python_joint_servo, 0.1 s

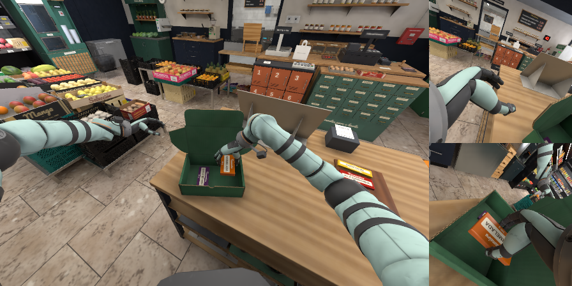R joints 53 37 -33 95 108 -96 -2, 487 -79 975, -1 -1 -100, 13 99 -1, 49, tips 13 7 104, 18 69 105, 3 69 105. L joints 93 54 -123 58 30 52 122, 649 204 1034, -9 -90 -42, -99 10 0, 48, tips 13 -9 105, 18 -70 105, 4 -69 105. Torso joints 282. Base. Camera 127 -4 1417, 74 -5 -67, -6 -100 1
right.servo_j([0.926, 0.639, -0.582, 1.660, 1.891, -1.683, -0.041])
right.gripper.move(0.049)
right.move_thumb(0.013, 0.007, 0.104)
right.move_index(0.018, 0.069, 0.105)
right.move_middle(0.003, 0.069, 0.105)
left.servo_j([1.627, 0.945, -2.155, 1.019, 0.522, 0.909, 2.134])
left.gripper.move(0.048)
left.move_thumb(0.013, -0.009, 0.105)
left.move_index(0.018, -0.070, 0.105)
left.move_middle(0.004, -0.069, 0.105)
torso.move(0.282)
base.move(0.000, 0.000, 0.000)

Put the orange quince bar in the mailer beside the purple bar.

right.servo_j([0.906, 0.590, -0.595, 1.623, 1.837, -1.651, -0.097])
right.gripper.move(0.035)
right.move_thumb(0.014, 0.032, 0.101)
right.move_index(0.017, 0.053, 0.102)
right.move_middle(0.004, 0.061, 0.104)
left.servo_j([1.628, 0.946, -2.154, 1.022, 0.522, 0.908, 2.133])
